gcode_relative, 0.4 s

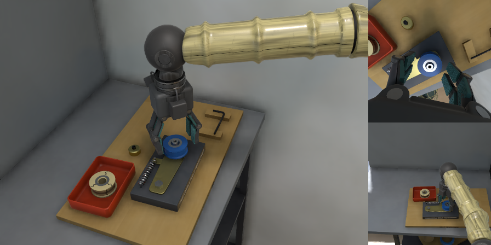R 763 216 94, 0 0 -100, 14 -99 0, 74. Camera 142 322 660, 75 -16 -64, -24 -97 -5

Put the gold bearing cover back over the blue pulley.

G91 G1 X34.5 Y50.4 Z18.8 A0.0 B0.0 C0.0 S47.4
